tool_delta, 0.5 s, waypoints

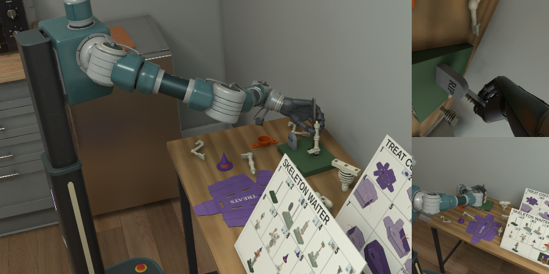R 267 976 1616, 41 25 -88, 87 20 46, 6, tips 15 37 124, 20 59 125, 4 57 125, -12 56 122, -28 54 110. Base. Camera 1903, -4 51 86, 100 8 0

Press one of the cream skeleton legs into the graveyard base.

R512503502500500500494t499524490i500485495m500494497r500496499l500500500 B500500500
